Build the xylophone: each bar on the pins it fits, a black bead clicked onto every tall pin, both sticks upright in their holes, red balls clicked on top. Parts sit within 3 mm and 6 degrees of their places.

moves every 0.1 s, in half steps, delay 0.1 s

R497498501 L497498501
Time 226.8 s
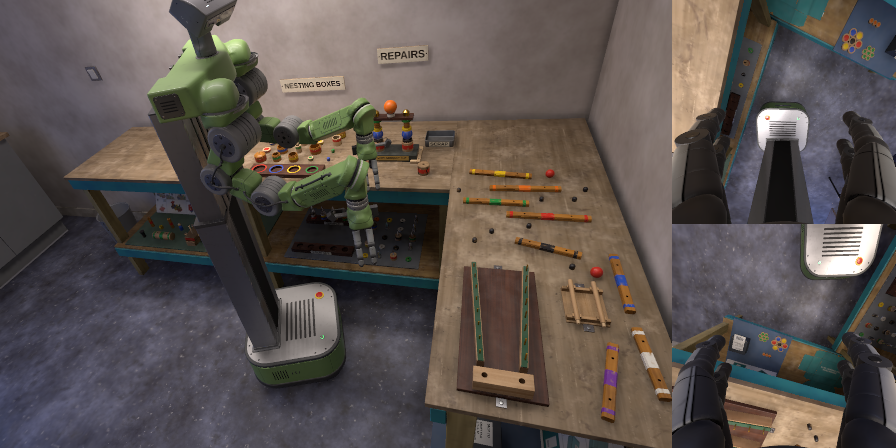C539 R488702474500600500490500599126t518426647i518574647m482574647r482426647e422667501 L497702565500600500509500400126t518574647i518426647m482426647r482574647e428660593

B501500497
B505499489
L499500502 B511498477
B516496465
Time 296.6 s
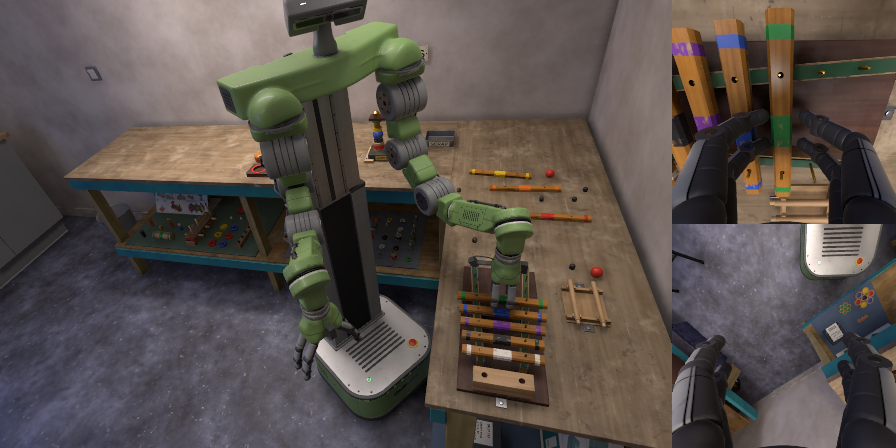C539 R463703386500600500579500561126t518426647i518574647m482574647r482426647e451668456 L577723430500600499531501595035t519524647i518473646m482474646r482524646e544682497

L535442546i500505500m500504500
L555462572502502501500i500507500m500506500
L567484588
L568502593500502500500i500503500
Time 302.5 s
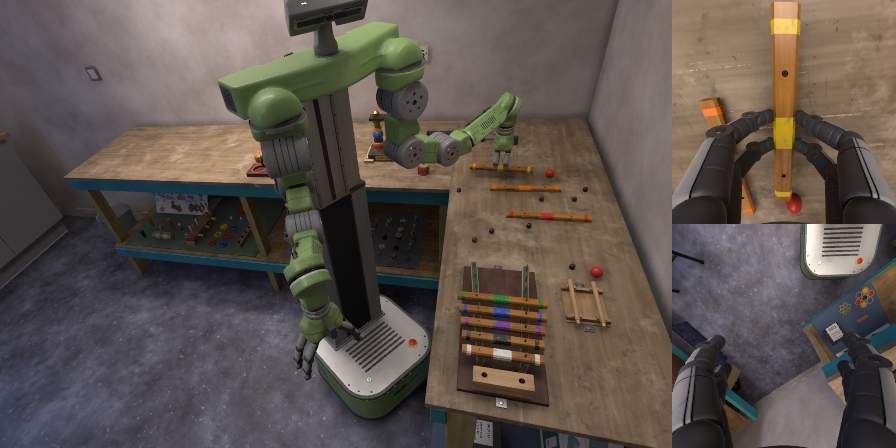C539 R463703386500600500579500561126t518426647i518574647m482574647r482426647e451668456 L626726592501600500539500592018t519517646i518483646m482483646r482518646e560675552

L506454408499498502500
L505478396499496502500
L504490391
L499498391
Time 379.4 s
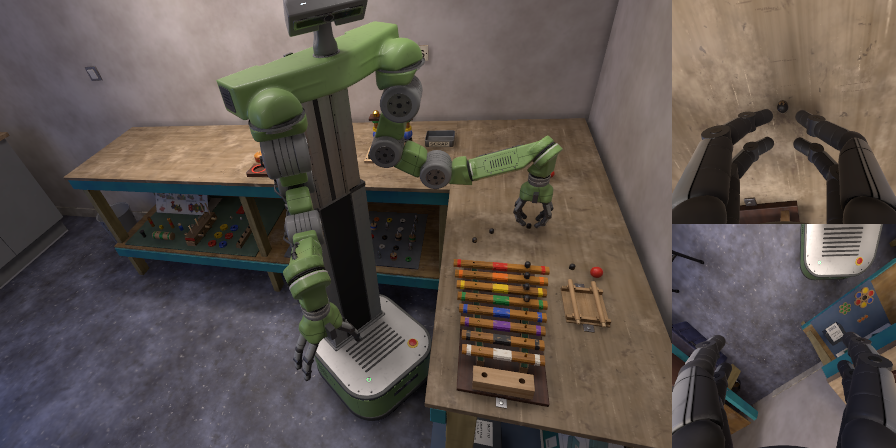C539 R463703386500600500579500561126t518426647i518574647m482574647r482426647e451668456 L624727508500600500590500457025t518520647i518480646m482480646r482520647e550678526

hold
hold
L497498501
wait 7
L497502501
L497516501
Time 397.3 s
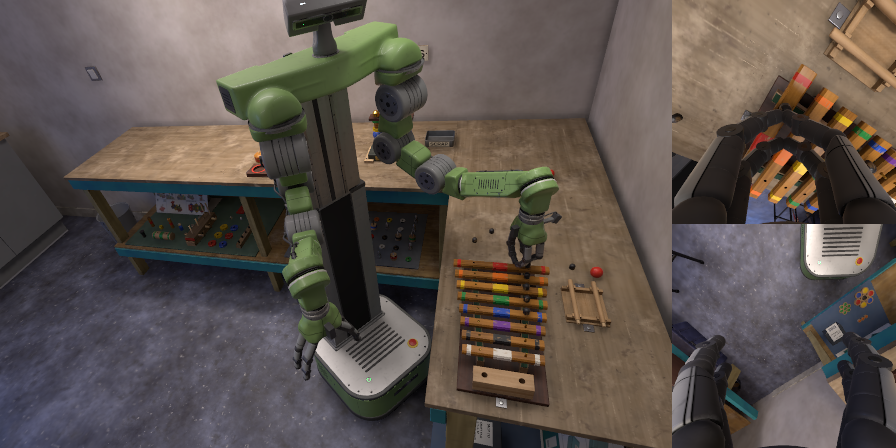C539 R463703386500600500579500561126t518426647i518574647m482574647r482426647e451668456 L598716454500600499524500403000t518503646i518492646m482495647r482506647e547672509

L498530504t501497498i500507496m500507496r500493496
L497528505t501491495i500518491m500517490r500482490
Li500520490m500519489r500481489
Lt500490496
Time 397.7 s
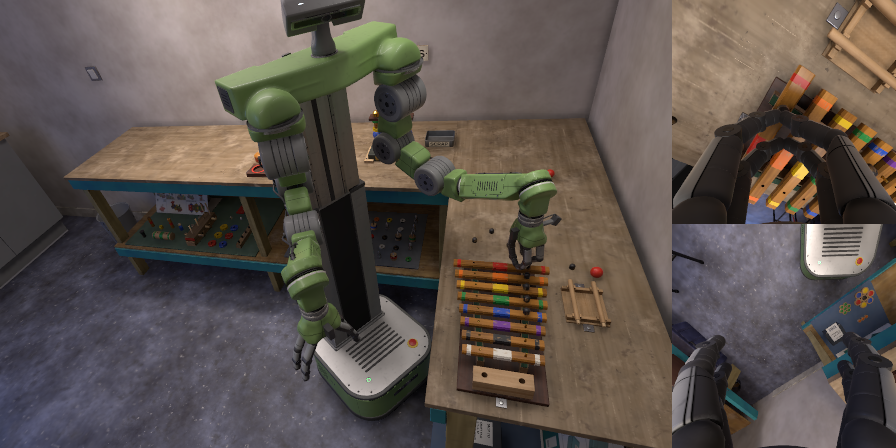C539 R462703386500600500579500561126t518426647i518574647m482574647r482426647e451668456 L598717453502600499524499403000t518501644i518490646m482495646r482506646e547673509

Lt500494498i500514494m500512494r500488494
L501518507t500497500i500509497m500508497r500492497
L502492508i500510497
L518472509t501497500i500509497m500508497r500492497
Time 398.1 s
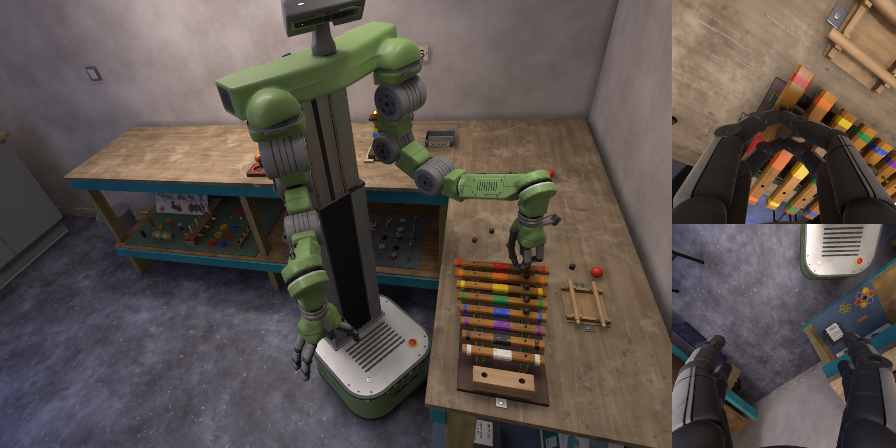C539 R463703386500600500579500561126t518426647i518574647m482574647r482426647e451668456 L598717453502600499524499403000t518501644i518490646m482495646r482506646e547673509

L559464513499496502500t501502500i500503498m500502498r500498498
L592474519500492500500t500511501i500494500m500492500r500508500
L605488524500490500500t500516501i500489500m500486500r500513500
L608504523500490500500r500512501
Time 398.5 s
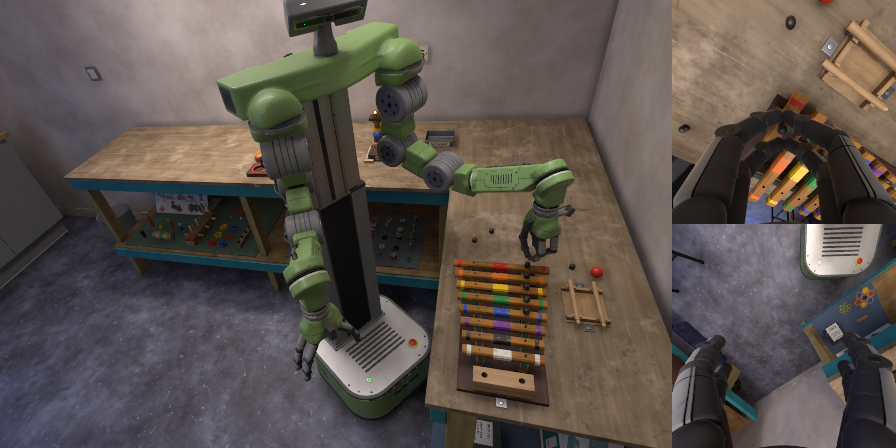C539 R463703386500600500579500561126t518426647i518574647m482574647r482426647e451668456 L609712456500600500527500404000t519507646i518491646m482493646r482508646e554668507

L603526523498490499500t500507500
L587546519499492497500
L557560512
L528560506
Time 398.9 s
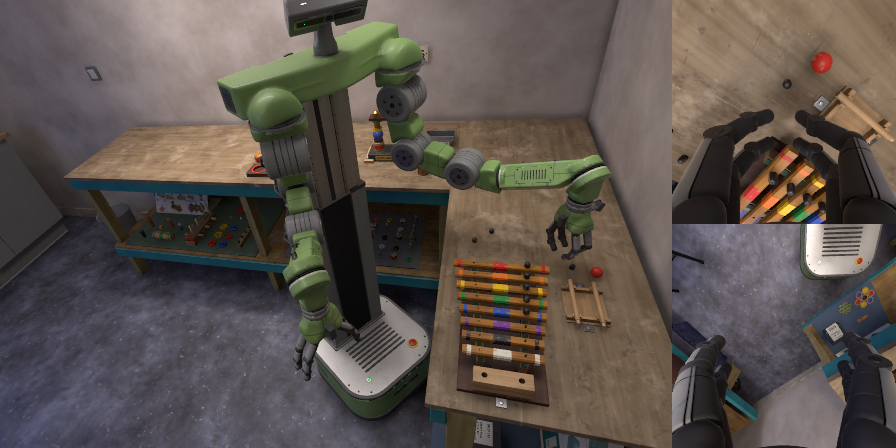C539 R463703386500600500579500561126t518426647i518574647m482574647r482426647e451668456 L631717460499600500533500406023t518520647i518481646m482481647r482519647e568666503

L508544502
L499524502
L497510501
hold
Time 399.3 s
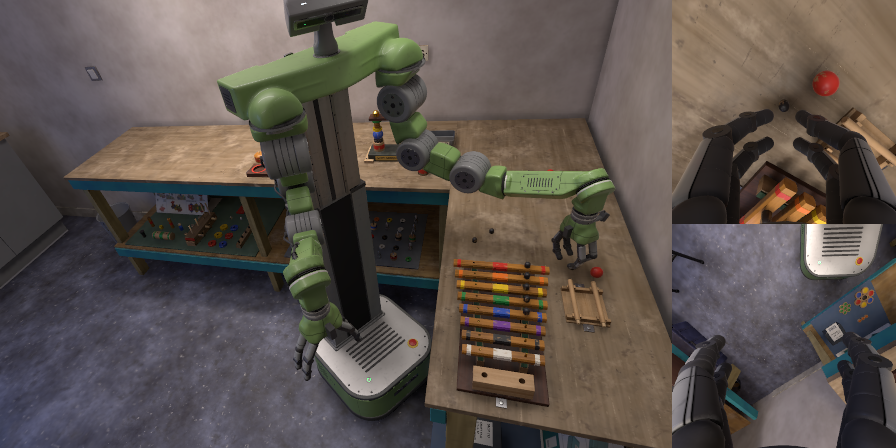C539 R463703386500600500579500561126t518426647i518574647m482574647r482426647e451668456 L635727461500600500534500406024t518520647i518480646m482480647r482519647e571670503

L497500501
hold
hold
hold
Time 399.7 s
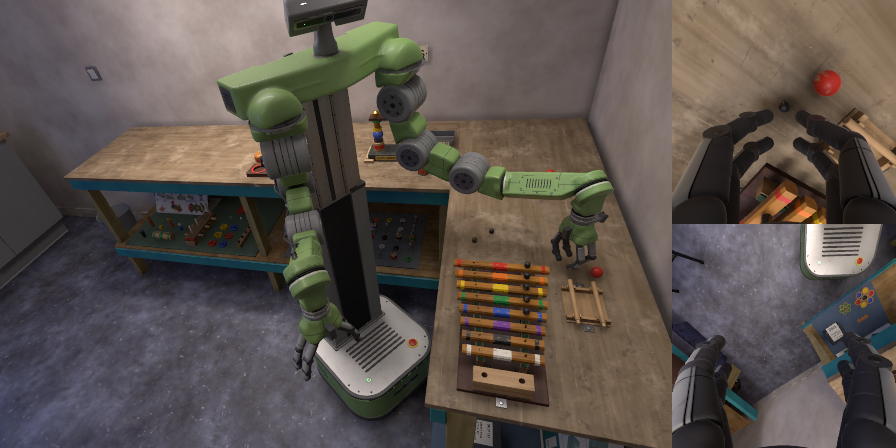C539 R463703386500600500579500561126t518426647i518574647m482574647r482426647e451668456 L635727461500600500534500406024t518520647i518480646m482480647r482519647e570670503

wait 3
L499516502
L499532502t500497500i500503500m500503500r500497500
L499538502t500495500i500505500m500505500r500494500
L497534501t500495500m500505500
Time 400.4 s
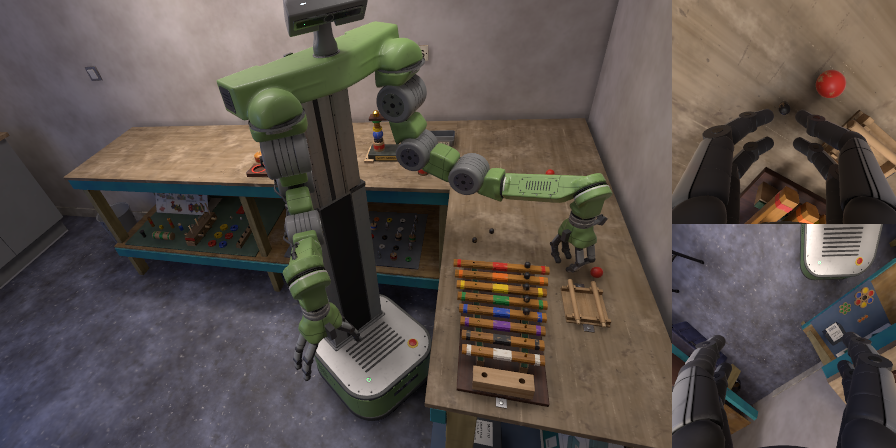C539 R463703386500600500579500561126t518426647i518574647m482574647r482426647e451668456 L635731461500600500534500406023t518519647i518481646m482481647r482519647e570671503

L497520501t500495500i500505500m500505500r500494500
Lt500495500i500505500m500505500
L499500502t500498499i500503499m500503499r500497499
Lt500495498i500508497m500506497r500493497
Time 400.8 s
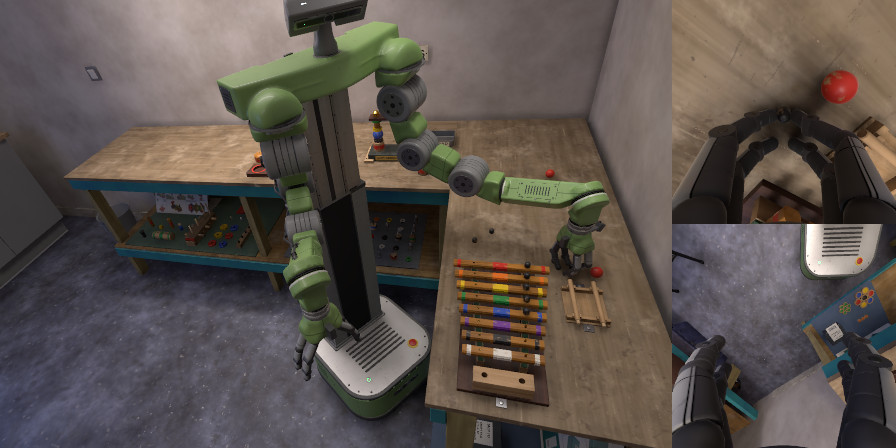C539 R463703386500600500579500561126t518426647i518574647m482574647r482426647e451668456 L635735461500600500534500406013t518514647i518485647m482487647r482512647e570673504

Lr500494497
Lt500494498i500509497m500505498r500494498
hold
hold
L499474502
